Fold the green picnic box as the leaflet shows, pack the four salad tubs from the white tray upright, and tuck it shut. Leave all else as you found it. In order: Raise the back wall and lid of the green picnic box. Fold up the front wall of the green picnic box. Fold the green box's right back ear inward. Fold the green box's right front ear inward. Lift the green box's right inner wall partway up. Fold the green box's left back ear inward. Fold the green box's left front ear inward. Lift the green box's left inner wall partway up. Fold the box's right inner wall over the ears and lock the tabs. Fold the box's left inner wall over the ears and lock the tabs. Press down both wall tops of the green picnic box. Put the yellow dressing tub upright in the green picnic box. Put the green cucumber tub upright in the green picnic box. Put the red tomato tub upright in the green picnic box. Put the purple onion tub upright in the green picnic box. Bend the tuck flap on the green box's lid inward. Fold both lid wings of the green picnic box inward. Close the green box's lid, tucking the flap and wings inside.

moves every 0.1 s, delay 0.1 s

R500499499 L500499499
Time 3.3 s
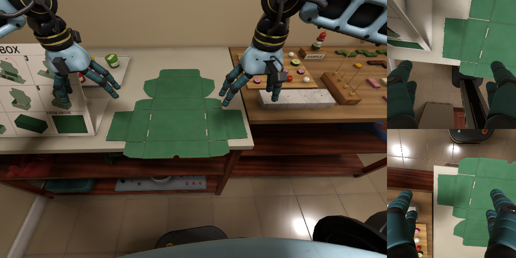C554 R542577333500600501401500486112t519434631i519566631m481566631r481434631e608532294 L434580338500600500599500514112t519566631i519434631m481434631r481566631e396537272 E493555

R500497499 L500497499
R500491499e499491501 L500491499e501492501
R500482499e499482501 L500482499e501483501
R500473498e499475501 L500473498e501475501
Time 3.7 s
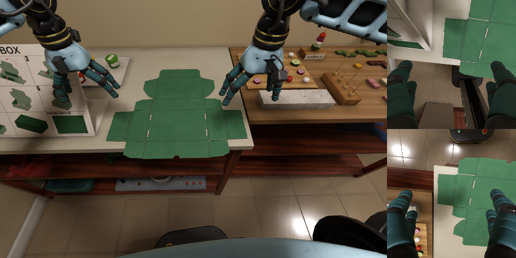C554 R542576333500600500401500486112t519434631i519566631m481566631r481434631e608532294 L434580338500600500599500514112t519566631i519434631m481434631r481566631e397538272 E493555

R500468498e499472501 L500468498e501472501
R500467498e499471501 L500467498e502471501
R500470499e499472501 L500470499e502472502
R501472499e499473501 L501472499e501473501
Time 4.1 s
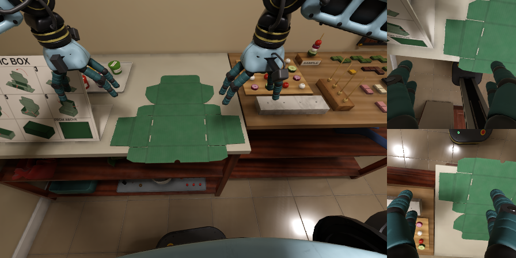C554 R542575333500600501401500486112t519434631i519566631m481566631r481434631e608532294 L434579338500600500599500514112t519566631i519434631m481434631r481566631e397538272 E493555

R501474499e499473501 L501473499e501473501
R501477499e500474501 L500477499e500474501
R500484499e500481501 L500484499e500480501
hold
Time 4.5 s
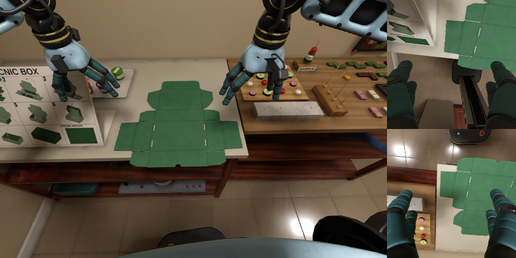C554 R542576333500600500401500486112t519434631i519566631m481566631r481434631e608532294 L434580338500600500599500514112t519566631i519434631m481434631r481566631e397538272 E493555

hold
L500499499
hold
hold
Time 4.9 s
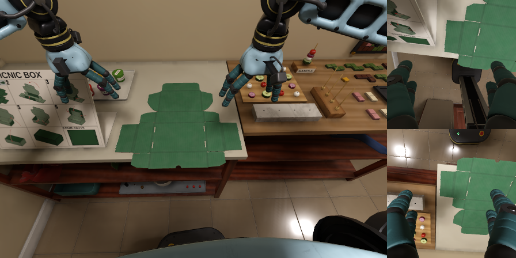C554 R542577333500600500401500486112t519434631i519566631m481566631r481434631e608532294 L434581338500600500599500514112t519566631i519434631m481434631r481566631e397537272 E493555

hold
B503502494
B510508480
B518514466
B520516461
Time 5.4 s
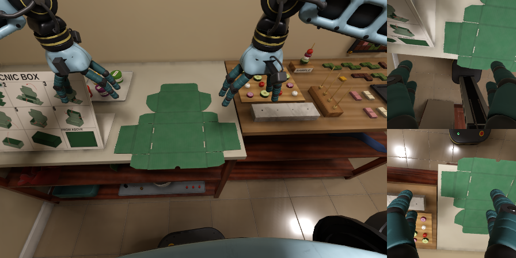C554 R542577333500600501401500486112t519434631i519566631m481566631r481434631e607532296 L434580338500600500599500514112t519566631i519434631m481434631r481566631e396538274 E493555

B516513469
hold
hold
hold
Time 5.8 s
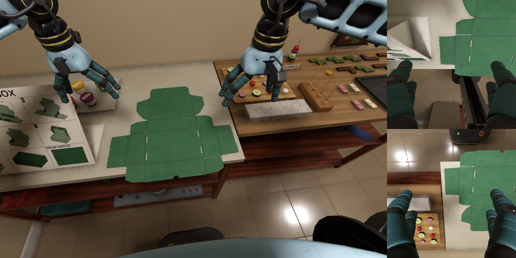C554 R542577332500600500401500486112t519434631i519566631m481566631r481434631e609532292 L435581337500600499599500514112t519566631i519434631m481434631r481566631e398537270 E493555

hold
hold
hold
hold
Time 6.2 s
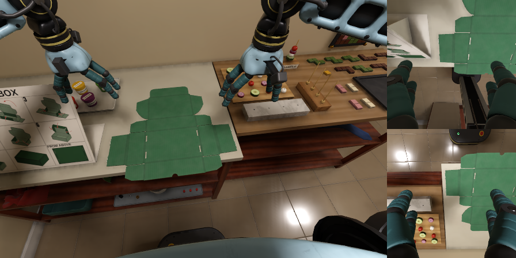C554 R542577333499600501401500486112t519434631i519566631m481566631r481434631e607532295 L434580338500600500599500514112t519566631i519434631m481434631r481566631e396537273 E493555

hold
hold
hold
hold
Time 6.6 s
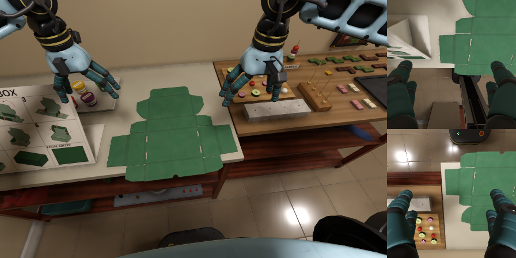C554 R542577333500600500401500486112t519434631i519566631m481566631r481434631e608532294 L434580338500600500599500514112t519566631i519434631m481434631r481566631e396537272 E493555

hold
hold
R500501499t500507500i500493500m500493500r500507500 L503498497t500493500i500507500m500507500r500493500
R500502499t500512500i500488500m500488500r500512500 L507497495t500488500i500512500m500512500r500488500
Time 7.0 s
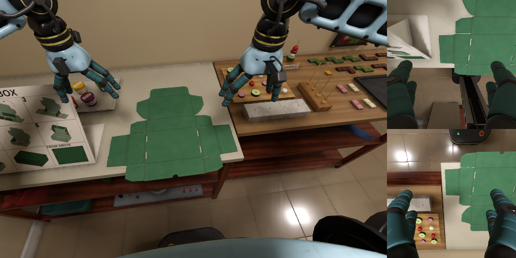C554 R542577333500600500401500486112t519434631i519566631m481566631r481434631e608532294 L434581338500600500599500514112t519566631i519434631m481434631r481566631e397537272 E493555

R500506500t500511500i500489500m500489500r500511500 L515494492t500488500i500512500m500512500r500488500
R499510502t500511499i500489499m500489499r500511499 L522493490t500489500i500511500m500511500r500489500
R499515503t500511500i500489500m500489500r500511500 L530490486t500489500i500511500m500511500r500489500
R498519505500499500500t500511500i500489500m500489500r500511500 L536489484t500489500i500511500m500511500r500489500
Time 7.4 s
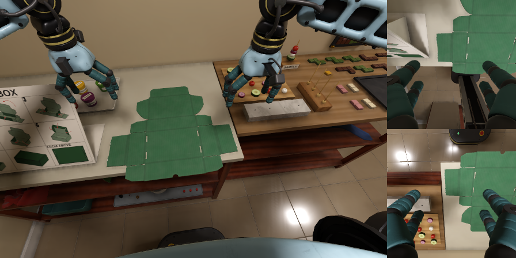C554 R542579333500600500401500486090t519447631i519553631m481553631r481447631e608533295 L438579336500600500599500514090t519552631i519447631m481447631r481553631e397537273 E493555

R497523506t500512500i500488500m500488500r500512500 L540487482t500489500i500511500m500511500r500489500
R496527508t500512500i500489500m500489500r500511500 L542486481t500489500i500511500m500511500r500489500
R496530512501499501500t500510500i500489500m500489500r500511500 L543486480t500490500i500511500m500511500r500489500
R494533515501499502500t500505500i500495500m500495500r500505500 L542487481t500495500i500504500m500504500r500496500
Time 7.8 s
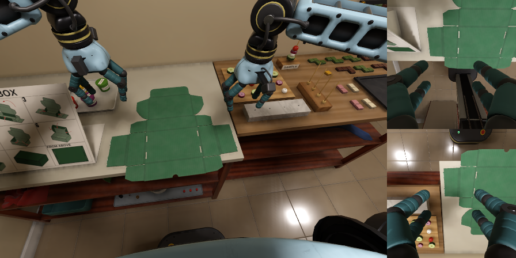C554 R541586336500600500401500485062t519462631i519540631m481540631r481460631e606535296 L451575331500600500599500514063t519539631i519459631m481459631r481541631e400534275 E493555

R492535520502498504500t500502500i500495500m500495500r500505500 L542487481t500497500i500505500m500505500r500495500
R490536524502498505500t500503499i500496499m500496499r500504499 L540487482t500497499i500503499m500503499r500497499
R489536527503498506500t500507498i500490498m500490498r500510498 L535489484t500493498i500511498m500511498r500489498e518489510
R488535529503499507500t500501500i500499500m500499500r500501500 L529491486t500497499i500504499m500504499r500496499
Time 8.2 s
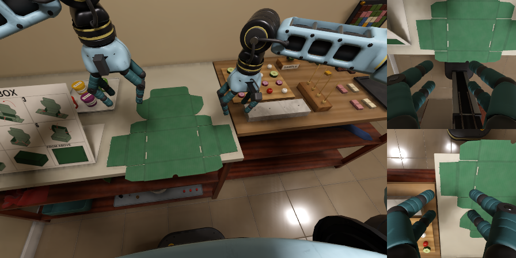C554 R538598342497600501401497483049t519468631i519533631m481533631r481467631e604540299 L465571325500600500599500514050t519532631i519466631m481466631r481534631e406531279 E493555

R488532531504499508500t500498500 L520493490t500502500i500500501m500500501r500500501
R488529531504499509500t500496501 L512496493t500504501i500497501m500497501r500503501
R488526530504498510500
R488523529504499510500
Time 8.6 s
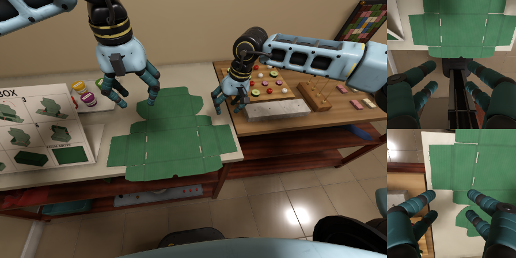C554 R534610353488599503402489481047t519469631i519531631m481531631r481469631e599545303 L473569322500600500599500514046t519531631i519469631m481469631r481531631e410528281 E493555

R489520526504499509500 L500499498
R490517523504499509500
R492514520504499508500
R493512517504499507500
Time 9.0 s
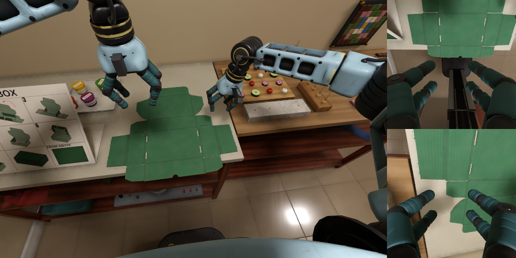C554 R530617362478597505404479479048t519468631i519532631m481532631r481468631e596551305 L474568321500600500599500514048t519532631i519468631m481468631r481532631e410528281 E493555

R495510514503500505500
R495507511502500504500
R496505507502500503500
R497502504
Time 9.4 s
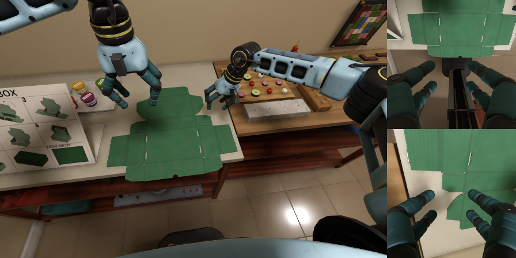C554 R528621368471595508406474478048t519468631i519532631m481532631r481468631e593554306 L474568321500600500599500514048t519532631i519468631m481468631r481532631e410528281 E493555

R499501502501500501500
hold
hold
hold
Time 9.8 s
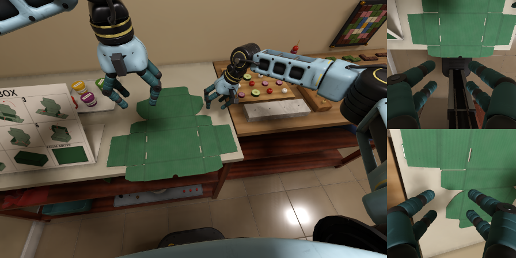C554 R527622369470595509407472478048t519468631i519532631m481532631r481468631e592555307 L474568321500600500599500514048t519532631i519468631m481468631r481532631e410528281 E493555

hold
hold
R499499498 L500499498
R499498497
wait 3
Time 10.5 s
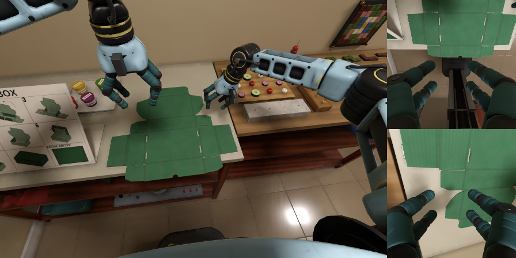C554 R527622369470595509407472478048t519468631i519532631m481532631r481468631e593555307 L474568321500600500599500514048t519532631i519468631m481468631r481532631e410528281 E493555

hold
L500500498
L504501496499500497500
L511504494497500492500e498503500
L521506490494500485500e496505499
L531507486491499478500e494509499
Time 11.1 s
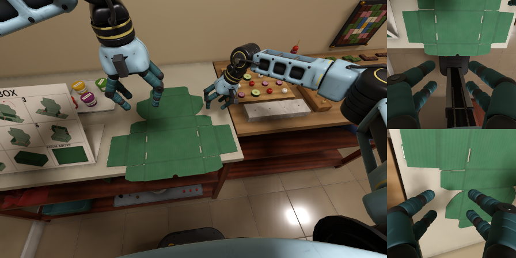C554 R527622369470595509407472478048t519468631i519532631m481532631r481468631e593555307 L476569320505600498599495514048t519532631i519468631m481468631r481532631e410529281 E493555

L541504482488498470500e491515499
L549498480485495463500e489517498
L555488481482491456500e486520496
L557476486479485451500e486520495
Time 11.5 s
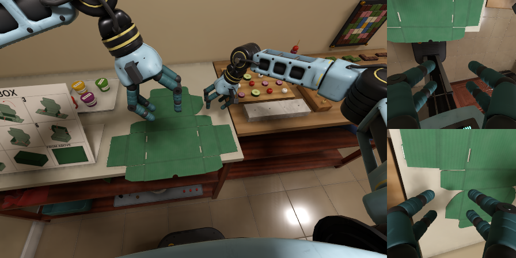C554 R527622369470595509407472478048t519468631i519532631m481532631r481468631e593555306 L491570314539591485591464519048t519532631i519468631m481468631r481532631e408532281 E493555

L554463495475478447500e483525493
L546452510471470446500e482526491
L532445529466462445500e481529489
L514446551462455447500e482529488
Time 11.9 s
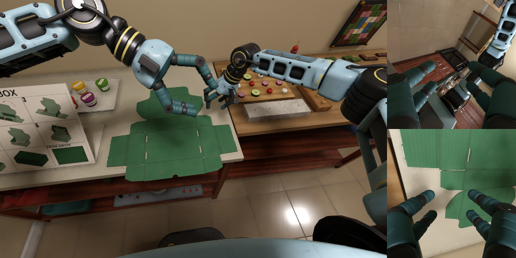C554 R527622369470595509407472478048t519468631i519532631m481532631r481468631e593555307 L511557314586548482549432554048t519532631i519468631m481468631r481532631e403539279 E493555

L494455570456449451500e483528487
Re498502501 L476471582450445457500e486526489
Re498497501 L466491581444446464500e490522493
L465511569441451471500e496516497
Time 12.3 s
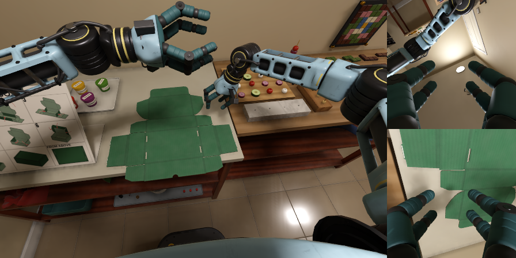C554 R527622369470595509407472478048t519468631i519532631m481532631r481468631e593555306 L510541338596497527473464589048t519532631i519468631m481468631r481532631e398546275 E493555

L473526549440458479500e502513502
L481540528439465488500e505509506
L484552507438472497500e506506507
L480558490441476506500e507504507
